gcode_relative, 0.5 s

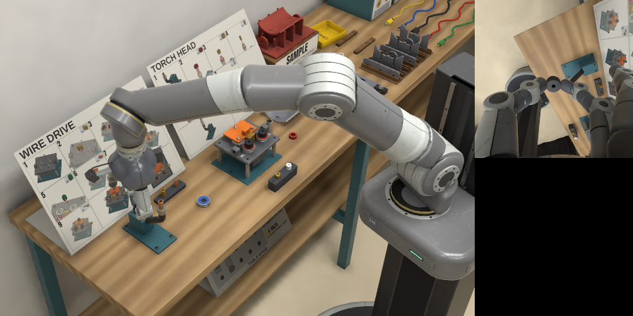R 558 -387 1105, -1 -5 -100, -26 -96 5, 19, tips 0 -23 175, 30 95 177, 0 20 178, -30 102 174. Base. Camera 1065 570 2221, -47 -57 -68, -77 64 0

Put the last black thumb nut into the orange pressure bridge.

G91 G1 X-0.4 Y-0.2 Z0.1 A0.0 B0.0 C0.0 S4.3
M100 (base) -10.9 0.2 -1.7
